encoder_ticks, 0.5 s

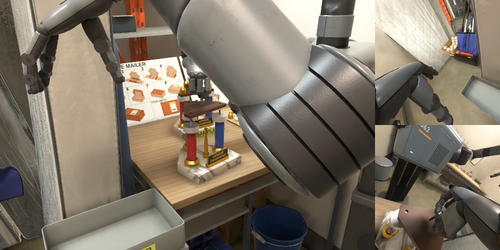R joints 79 55 -56 108 136 -87 -69, 419 -22 236, -6 7 -100, -79 61 9, 0, tips 16 36 108, 24 52 109, 6 45 64, -14 43 57. L joints 100 146 -60 123 -84 101 -132, 292 441 408, 0 -1 -100, -64 -77 1, 96, tips 17 13 122, 29 -106 123, 6 -107 125, -18 -107 121. Torso joints 601. Base. Camera -139 667 509, 62 -69 -38, -75 -66 -3
2949,2675,1415,3272,3599,1053,1258,0,16,36,108,24,52,109,6,45,64,-14,43,57,3185,3711,1365,3449,1097,3195,542,96,17,13,122,29,-106,123,6,-107,125,-18,-107,121,601,0,0,2048

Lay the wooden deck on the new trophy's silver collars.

2941,2678,1414,3278,3596,1060,1257,0,19,44,104,24,44,104,6,45,65,-13,42,58,3185,3711,1366,3449,1097,3196,542,96,17,13,122,29,-106,123,6,-107,125,-18,-107,121,601,0,0,2048
